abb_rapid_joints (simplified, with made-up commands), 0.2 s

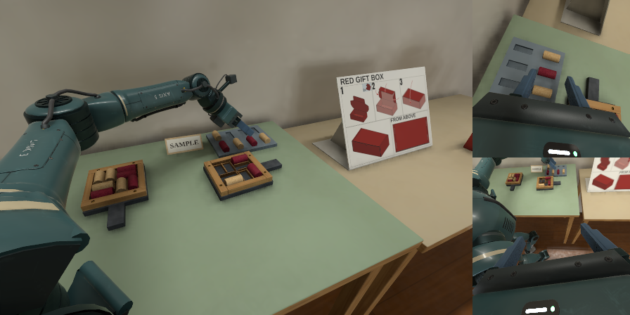R joints 33 89 32 116 -36 95 -15, 249 -283 1215, 35 70 -62, 92 -37 10, 110. L joints 92 60 -93 68 -68 48 -30, 648 392 929, 61 -35 -71, -49 -87 1, 58. Torso joints 301. Base. Head 34 34. Camera 102 50 1248, 68 47 -56, 57 -82 0
T_ROB_R: MoveAbsJ [33.3,88.6,32.2,116.0,-36.2,94.7,-15.2], v10, fine, tool0;
T_ROB_R: g_MoveTo 110.0;
T_ROB_L: MoveAbsJ [91.8,60.1,-92.9,68.2,-67.8,48.3,-29.5], v10, fine, tool0;
T_ROB_L: g_MoveTo 58.0;
Set_torso [301.3];
Set_base [0.0,0.0,0.0];
Set_head [34.4,34.0];

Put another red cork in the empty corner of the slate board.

T_ROB_L: MoveAbsJ [90.0,58.0,-91.1,63.2,-64.3,50.2,-36.8], v100, fine, tool0;
Set_base [0.2,-0.1,0.0];
